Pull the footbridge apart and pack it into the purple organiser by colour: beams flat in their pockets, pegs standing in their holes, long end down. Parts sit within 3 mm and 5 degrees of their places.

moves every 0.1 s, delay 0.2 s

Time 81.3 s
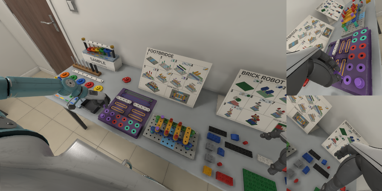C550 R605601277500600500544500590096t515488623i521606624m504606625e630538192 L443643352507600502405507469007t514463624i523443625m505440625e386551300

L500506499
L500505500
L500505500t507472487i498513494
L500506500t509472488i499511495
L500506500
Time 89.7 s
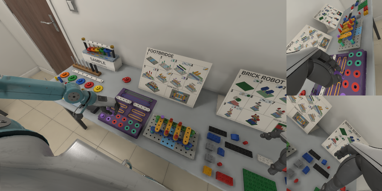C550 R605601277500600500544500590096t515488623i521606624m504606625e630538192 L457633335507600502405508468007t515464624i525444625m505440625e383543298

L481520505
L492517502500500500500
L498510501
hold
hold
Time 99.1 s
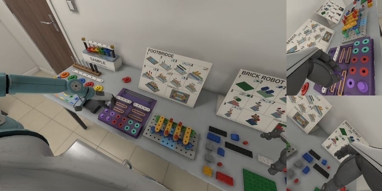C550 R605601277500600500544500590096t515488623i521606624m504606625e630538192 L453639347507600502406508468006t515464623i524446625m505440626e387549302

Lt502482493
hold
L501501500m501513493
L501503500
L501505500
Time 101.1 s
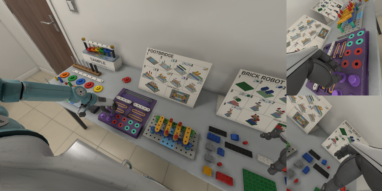C550 R605601277500600500544500590096t515488623i521606624m504606625e630538192 L453650347507600502405507468006t515464623i524446625m506440626e390555304

L499505499
L500503499
hold
hold
Lt503483494
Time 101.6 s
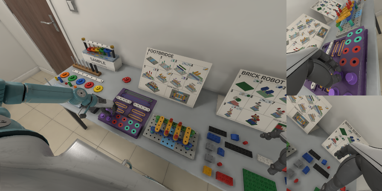C550 R605601277500600500544500590096t515488623i521606624m504606625e630538192 L453652346507600503405508468006t515464623i524446625m506440626e391557304

L499501500t501492497i499504498m500507497
Lt500500499i500499500m500500501
L500501500t500501500m500499500
Lt500501500i500498500m500498500
Lt500502500i500497500m500498499
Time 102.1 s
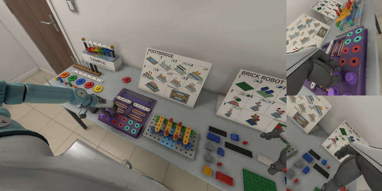C550 R605601277500600500544500590096t515488623i521606624m504606625e630538192 L453653346507600502405508468009t514466623i525445625m506438627e391557304

L500497500t500503500i500496500m500497499
L500490500t501508500i500487500m500493499
L501482500t501507501i500489501m500495500
L506475497i499492500m500498500
L513472494
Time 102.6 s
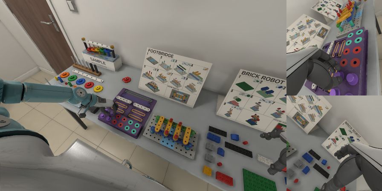C550 R605601277500600500544500590096t515488623i521606624m504606625e630538192 L453649346507600503405508468024t515472624i525434625m506431625e390554303

L524476489
L533483485
L537488483
L540491482
L542493481
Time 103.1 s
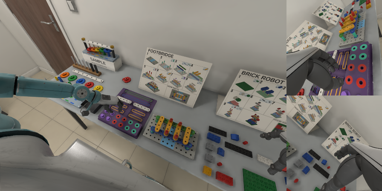C550 R605601277500600500544500590096t515488623i521606624m504606625e630538192 L466638340507600503405507469027t515474624i524432625m506432625e389549305

L545493480
L551493477
L556493475
L558493474e534531516
L558492474
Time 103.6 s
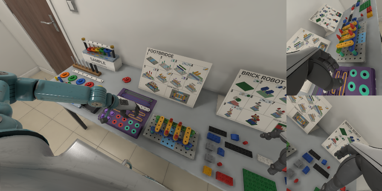C550 R605601277500600500544500590096t515488623i521606624m504606625e630538192 L492634329507600502405507468027t515474624i524432625m506432625e399561311

L557492474
L557492474
L557493474
L557496474
L555501474e558522501
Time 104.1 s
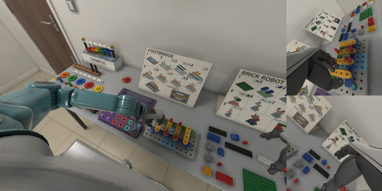C550 R605601277500600500544500590096t515488623i521606624m504606625e630538192 L525630313507600502405507468027t515474624i524432625m506432625e424578317

L546508478
L531517486
L515523493
L505523497
L501517499
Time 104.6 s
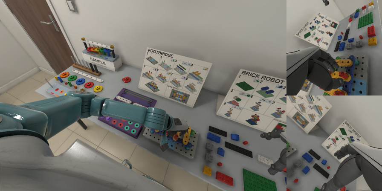C550 R605601277500600500544500590096t515488623i521606624m504606625e630538192 L543637305507600502405507468027t515474624i524432625m506432625e445587314

hold
hold
L499500500
hold
hold
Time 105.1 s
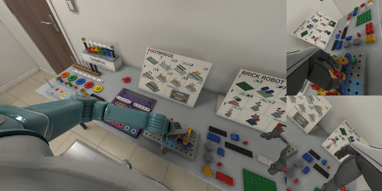C550 R605601277500600500544500590096t515488623i521606624m504606625e630538192 L543640305507600502405508468027t515474624i524432625m506432625e445589313

Lt500498500m501502500
Lt500495500i500503500m501505500
Lm500505500
Lt500496500i500503500m500505500
Lt500496500i500503500m500505500
Li500503500m500505500
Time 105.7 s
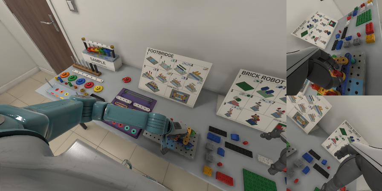C550 R605601277500600500544500590096t515488623i521606624m504606625e630538192 L543640305507600502405508468019t515470624i524435625m506437625e445589313

Lt500496500i500503500m500501499
Lt500496500i500504500m500500499
Lt500496500
Lt500501500i500504500
Li500504500
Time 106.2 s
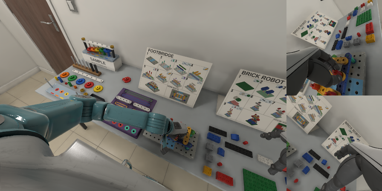C550 R605601277500600500544500590096t515488623i521606624m504606625e630538192 L542640305507600502405508468011t515466625i524440625m507438625e445589313

L501500500t500499500i500499500
Lt501487496i499504498m499505498
Lt502477492i498508497m499510496
Lt502476491i498510497m499510496
L501498500t503475490i498510496m500511495
L501496500t503473488i498512495m500512494
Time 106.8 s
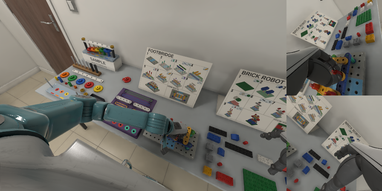C550 R605601277500600500544500590096t515488623i521606624m504606625e630538192 L542640305507600502405507468007t515463624i523442625m506440625e445589313

L501490501t504471486i498513494m499514493
L501483500m499514493
L500480500
L498479501
L493475503
L485472505e488485512
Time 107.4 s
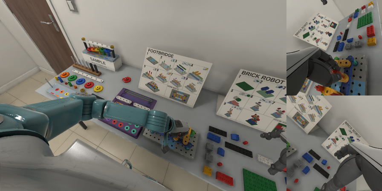C550 R605601277500600500544500590096t515488623i521606624m504606625e630538192 L543633305507600502405508468006t516462624i524441625m506440625e445586315

L472477509e473482511
L459485514e458481507
L450495517e446480500
L444502518e441477494
L442506518e440473489
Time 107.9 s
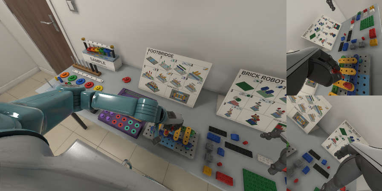C550 R605601277500600500544500590096t515488623i521606624m504606625e630538192 L526623311507600503405508468006t516462624i524441625m506440625e428577319

L442508519
L443508519
L442508519
L442508519
L442509519t502473487
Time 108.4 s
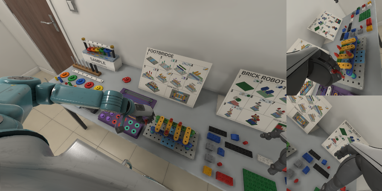C550 R605601277500600500544500590096t515488623i521606624m504606625e630538192 L499626320508600503405508468006t516462624i524441625m506440625e399561310

L443510519
L444512519
L451516517
L459520514
L472521509
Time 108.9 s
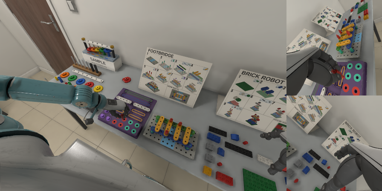C550 R605601277500600500544500590096t515488623i521606624m504606625e630538192 L468631330507600502406508468006t515462624i524442624m506440625e385545300

L486520505
L496514501
L499506500
hold
L500500500
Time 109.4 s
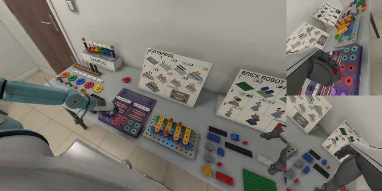C550 R605601277500600500544500590096t515488623i521606624m504606625e630538192 L459640333507600502406508468006t515462624i524442624m506440625e385546300

hold
L500502500
L500504500
L499505500
L499506500
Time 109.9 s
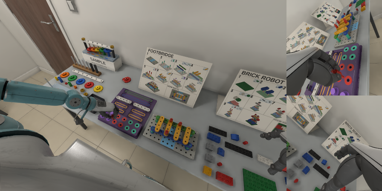C550 R605601277500600500544500590096t515488623i521606624m504606625e630538192 L458641333507600502405508468006t515462624i524442624m506440625e386547300

L499506500
L500506500
L500506500
L500506500
L500506500
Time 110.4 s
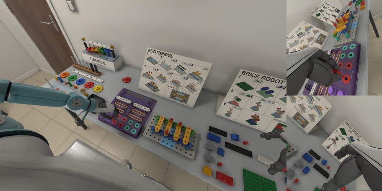C550 R605601277500600500544500590096t515488623i521606624m504606625e630538192 L458644333507600502405508468006t515462624i524442624m506440625e386549301

L500506500
L500506500
L500506500
L500506500
L500505500
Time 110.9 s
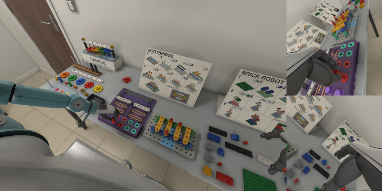C550 R605601277500600500544500590096t515488623i521606624m504606625e630538192 L458648333507600502405508468006t515462624i524442624m506440625e387551302

L499505500
L499506500
L500506500
L500506499
L500504500
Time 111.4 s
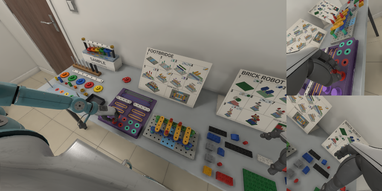C550 R605601277500600500544500590096t515488623i521606624m504606625e630538192 L458650333507600502405507468006t515462624i524442624m506440625e388553302

L500502500
hold
hold
L500501500t500486495i499507498m500508497
Lt500501500i500501500m500501500
L500501500i500499500m500499500
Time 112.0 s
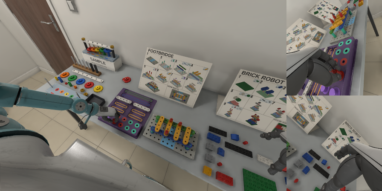C550 R605601277500600500544500590096t515488623i521606624m504606625e630538192 L458652333507600502405508468006t515462624i524441625m506440625e389554302

Lt500501500i500498500m500498500
Lt500501500i500497500m500498500
L500498500t500502500i500497500m500497500
L500491500t500510500i500492500m500492500
L500483500t500509500i500492500m500493500e496486500
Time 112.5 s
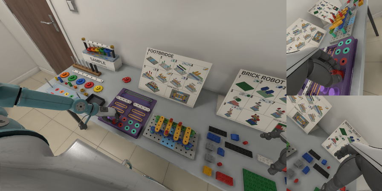C550 R605601277500600500544500590096t515488623i521606624m504606625e630538192 L458651333507600502405508468014t515466624i524438625m506436625e389554302

L506475499i500496500m500497500e495483500
L514472498
L526476496
L537482496
L546486496
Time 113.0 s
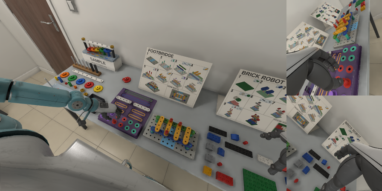C550 R605601277500600500544500590096t515488623i521606624m504606625e630538192 L464640332507600503405507469027t515474624i524432625m506432625e387548302

L554489495
L559491493
L561492493
L561493493
L561493493
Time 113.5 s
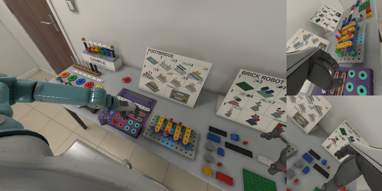C550 R605601277500600500544500590096t515488623i521606624m504606625e630538192 L495634329507600502405507468027t515474624i524432625m506432625e399562310

L561492493
L561492493
L561493493
L561494493
L559497493
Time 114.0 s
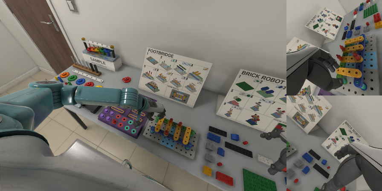C550 R605601277500600500544500590096t515488623i521606624m504606625e630538192 L528630325507600502405507468027t515474624i524432625m506432625e426577318

L557502493
L545510494
L528519496
L513523498
L504522500
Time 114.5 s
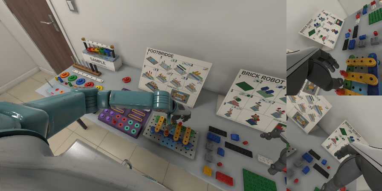C550 R605601277500600500544500590096t515488623i521606624m504606625e630538192 L550634322507600502405507468027t515474624i524432625m506432625e451584317

L500515500
L499508500
hold
hold
hold
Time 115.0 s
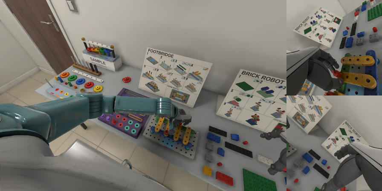C550 R605601277500600500544500590096t515488623i521606624m504606625e630538192 L551640322507600502405508468027t515474624i524432625m506432625e452586315

Lt500496500i500503500m500505500
hold
Lt500496500i500503500m500505500
Lt500496500i500503500m500505500
Li500503500m500505500
Lt500497500i500503500m500505500
Lt500497501i500503501m500501500
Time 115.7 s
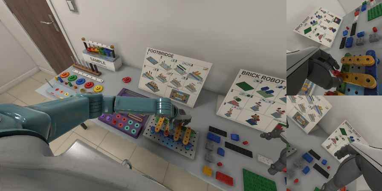C550 R605601277500600500544500590096t515488623i521606624m504606625e630538192 L551640322507600502405508468015t515468624i524437625m506439626e452586315

Lt500496500i500503500
Lt500496500i500504500m500499499
Lt500495498i499502499m500503498
Lt501488496i499505498m500508497
Lt502481493i498508497m500511496
L500498500t502478491i498510496m499512495
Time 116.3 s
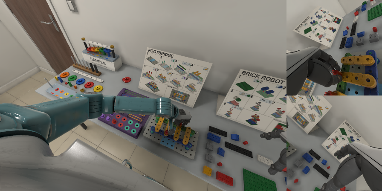C550 R605601277500600500544500590096t515488623i521606624m504606625e630538192 L551641322507600502405507468008t515464624i524442625m507441625e452586315

L500496500
L500492500t502478491m499512494
L501485500t503476490i498511496m500514494e500492506
L501478500t503473488i498513495m500515493
L499479500i497514495
L495476501t503472487m498515492
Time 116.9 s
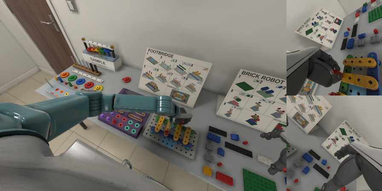C550 R605601277500600500544500590096t515488623i521606624m504606625e631538192 L551636322507600503405508468006t516463624i524442625m507441625e452584317

L488473503
L476475506
L462482509
L450492511
L443500513
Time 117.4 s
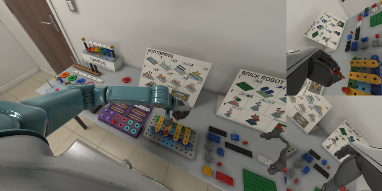C550 R605601277500600500544500590096t515488623i521606624m504606625e630538192 L541623324507600503405508468006t516463624i523442625m505442625e442579321

L440505513e442481495
L440507513
L440508514
L440508514
L440508513
